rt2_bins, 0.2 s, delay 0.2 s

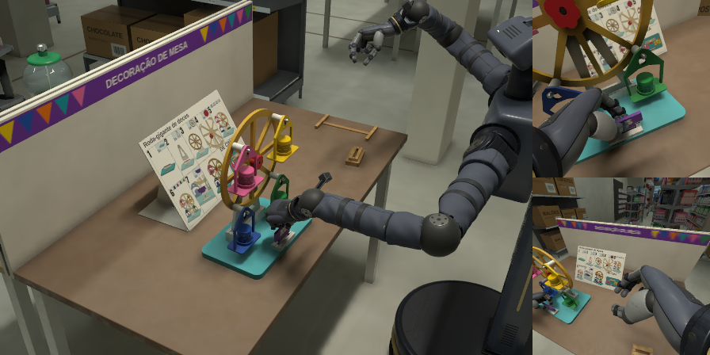R 511 -11 418, 9 61 -79, 99 2 13, 20, tips 15 29 124, 24 64 126, 6 64 125, -10 40 66, -21 39 59. L 540 436 75, 6 -35 -93, -99 6 -9, 0, tips 14 -40 124, 22 -55 125, 5 -54 125, -10 -43 56, -22 -42 51. Base. Camera 2 1584 1049, 39 -75 -54, -89 -47 0

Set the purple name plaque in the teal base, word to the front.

0 128 128 128 128 128 128 203 128 128 128 128 128 128 128 128 128 128 128 128 128 128 128 128 128 123 127 126 128 255 127 128 128 128 128 128 128 129 127 128 128 128 128 128 128 128 128 128
